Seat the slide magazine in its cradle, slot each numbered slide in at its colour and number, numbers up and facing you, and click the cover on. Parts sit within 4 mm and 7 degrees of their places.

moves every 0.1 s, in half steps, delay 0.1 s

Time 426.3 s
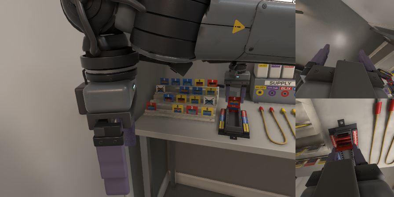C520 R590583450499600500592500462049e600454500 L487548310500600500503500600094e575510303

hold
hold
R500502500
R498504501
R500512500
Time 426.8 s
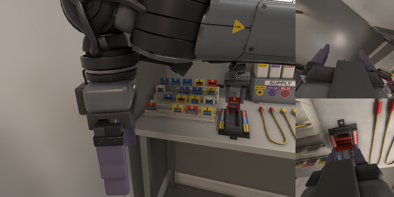C520 R590584450499600500592500462049e600454500 L487548310500600500503500600094e575510303

R500518500
R499524498
R500524500
R500518500
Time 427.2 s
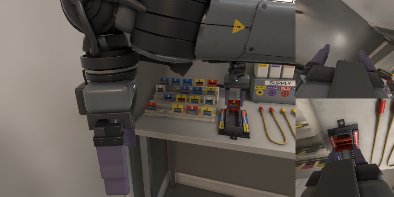C520 R590588450499600500592500462049e598457498 L487548310500600500503500600094e575510303

R500512500
R500506500
hold
hold
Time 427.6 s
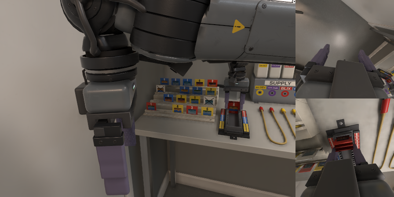C520 R590590450499600500592500462049e596459498 L487548310500600500503500600094e575510303

R500502500500500500506
hold
hold
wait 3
R500492500
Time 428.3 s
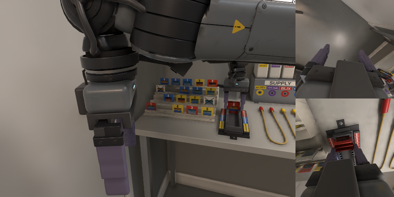C520 R590591450499600500592500462055e596459497 L487548310500600500503500600094e575510303

R500480500
R498456501
R494430500
R468426501
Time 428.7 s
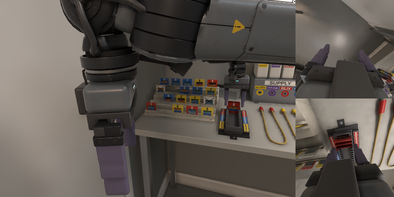C520 R590586450499600500592500462055e599455499 L487548310500600500503500600094e575510303

R434444500
R408472499
R396502499
R391520499e424524477
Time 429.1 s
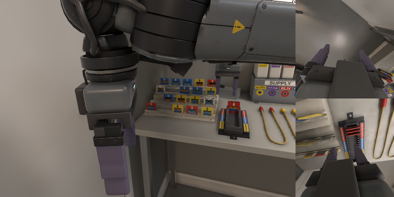C520 R578573450499600500592501462055e600450501 L487548310500600500503500600094e575510303

R390524497
R396522499
R408524499
R430526500
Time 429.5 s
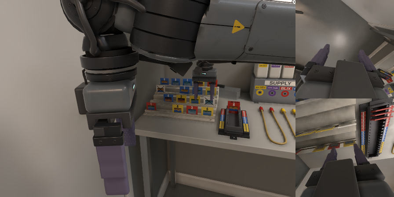C520 R554578450500600500592500462055e584455495 L487548310500600500503500600094e575510303

R460528500
R487522500
hold
hold
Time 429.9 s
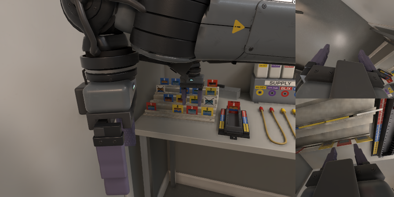C520 R543584450500600500592500462055e577459490 L487548310500600500503500600094e575510303

R500500500
hold
R500508500
R500520500
R500530500
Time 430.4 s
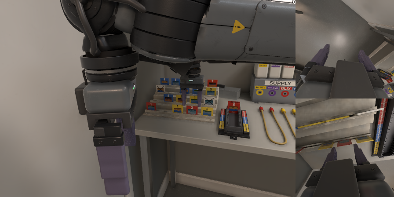C520 R543585450499600500592500462055e576460490 L487548310500600500503500600094e575510303

R500532500
R500524500
hold
hold
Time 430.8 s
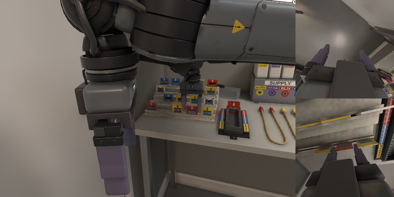C520 R543591450500600500592500462055e575463487 L487548310500600500503500600094e575510303

R498500501500500500491
hold
hold
hold
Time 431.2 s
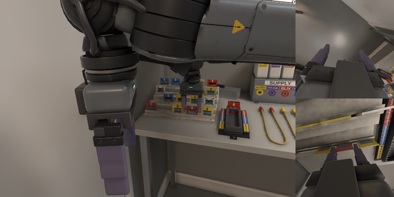C520 R543591450500600500592500462050e575464487 L487548310500600500503500600094e575510303

R500496500
R500486500
R503470501500498500500
R511446500
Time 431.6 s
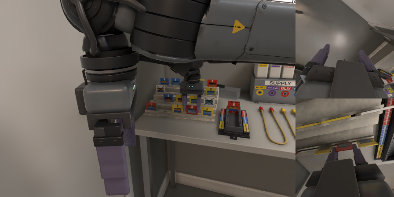C520 R543590450500600500592500462049e575463488 L487548310500600500503500600094e575510303

R527430499
R557438499
R588458496
R606482494
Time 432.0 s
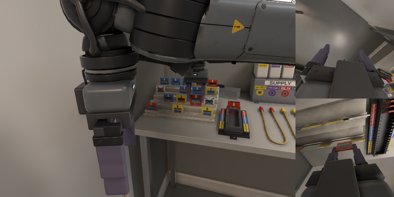C520 R550577450499600500593501463049e582455494 L487548310500600500503500600094e575510303

R609496495
R609502495
R606506494e545488513
R592522495e525500504
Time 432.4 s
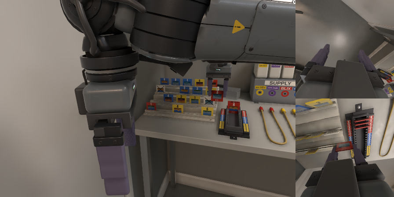C520 R573574449500600500593500463049e596452499 L487548310500600500503500600094e575510303

R569540496
R540542498
R515532499
R500518500
